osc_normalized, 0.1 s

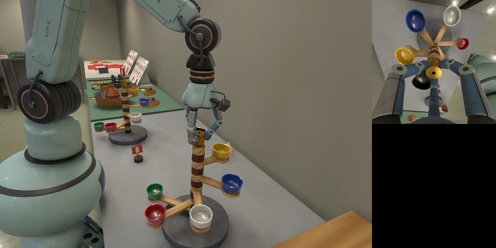R 336 -248 327, 1 1 -100, -91 41 0, 25, tips 0 -21 145, 18 10 147, -18 11 146. Base. Camera 73 -714 595, 40 83 -40, 91 -42 2

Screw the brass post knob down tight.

[0.000, 0.000, 0.000, 0.001, -0.001, -0.020, 0.85, 0.000, 0.000, 0.000, 0.005, 0.005, 0.006, -0.008, 0.002, 0.006, 0.000, 0.000, 0.000]
